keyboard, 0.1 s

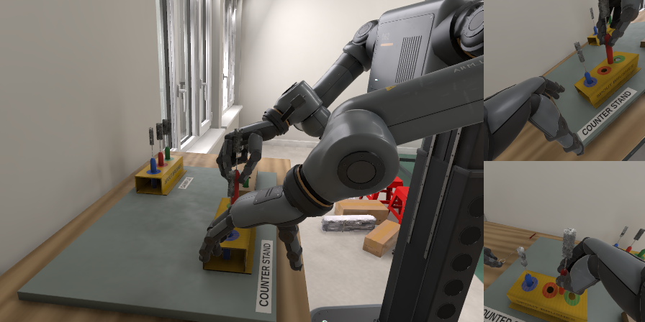R -4 232 590, -16 86 -49, -98 -9 17, 7, tips 17 33 123, 24 55 125, 6 58 125, -13 42 57. L 32 273 386, 0 99 17, 95 5 -31, 96, tips 17 13 122, 30 -110 122, 6 -106 126, -19 -115 118. Base. Camera 390, 1 32 95, 100 -4 0

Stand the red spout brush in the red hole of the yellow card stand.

R> s3 x7
